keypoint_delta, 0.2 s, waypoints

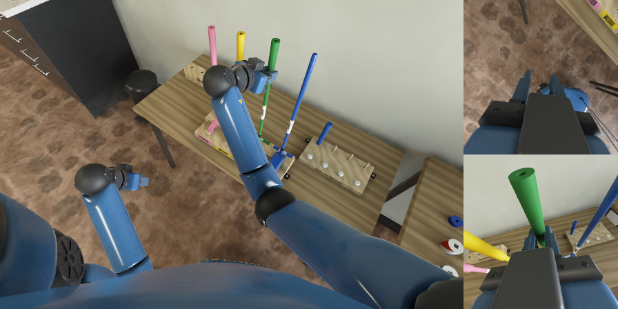R 112 452 559, 63 42 65, 72 0 -70, 19. L -308 683 318, 5 91 41, 99 0 -11, 40. Base. Camera 872, 0 85 52, 100 0 0

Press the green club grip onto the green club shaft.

R500500501481503517519502481 L500500500
